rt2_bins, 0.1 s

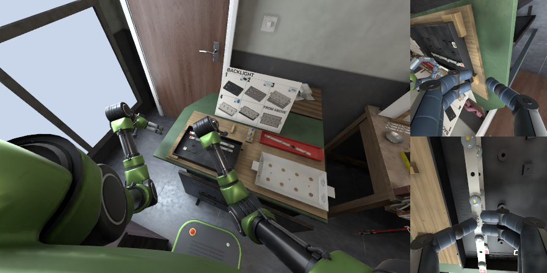R 560 129 909, 10 -1 -99, -99 8 -10, 4, tips 0 -11 130, 12 11 131, -12 11 131. L 511 405 942, 29 -64 -72, 33 77 -55, 22, tips 0 20 146, 12 -19 146, -12 -19 146. Base. Camera 103 24 1601, 55 17 -82, 29 -96 0

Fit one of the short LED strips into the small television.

0 114 129 128 128 128 128 255 128 128 128 128 128 128 128 128 128 128 128 128 128 128 128 211 128 128 128 128 128 128 128 128 128 128 128 128
